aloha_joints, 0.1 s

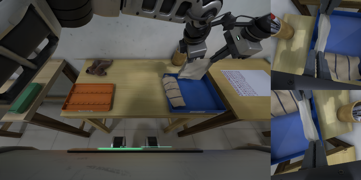R joints 122 75 -117 109 96 -74 -58, 446 -348 192, 28 11 -95, 96 -1 28, 3. L joints 109 -18 -107 65 -75 52 -12, 447 -243 190, 25 -40 -88, -96 0 -27, 5. Torso joints 335. Base. Head 0 56. Camera 111 0 446, 56 0 -83, 0 -100 0
[1.899, -0.311, -1.860, 1.128, -1.309, 0.916, -0.204, 0.05, 2.136, 1.315, -2.046, 1.901, 1.670, -1.300, -1.019, 0.03, 0.335, 0.000, 0.000, 0.000, -0.001, 0.980]

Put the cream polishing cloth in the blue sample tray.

[1.880, -0.378, -1.882, 1.066, -1.349, 0.876, -0.188, 0.06, 2.120, 1.370, -2.046, 1.898, 1.614, -1.273, -1.061, 0.00, 0.335, 0.000, 0.000, 0.000, -0.003, 0.978]
